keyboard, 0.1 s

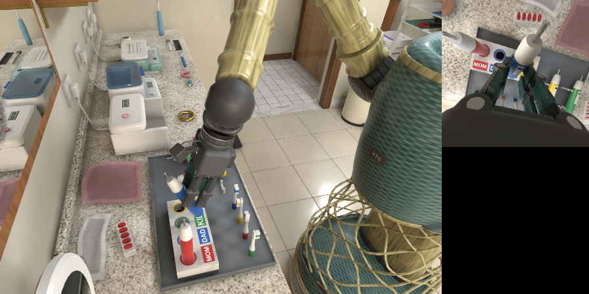R -52 492 439, -31 95 -6, -23 -1 97, 25. Camera 1428, 1 63 77, 100 -1 0

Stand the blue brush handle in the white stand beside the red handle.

> s12 k1 j5 x25
